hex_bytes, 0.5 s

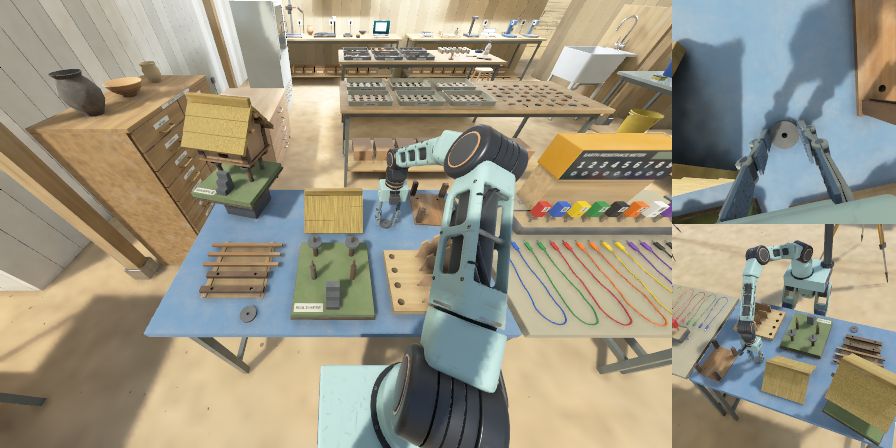R 204 655 638, 1 100 0, 100 -1 0, 46. Base. Head 0 47. Camera 653, 0 73 69, 100 0 0

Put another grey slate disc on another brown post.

5D96CF53080680B6F3BC6800800800800800
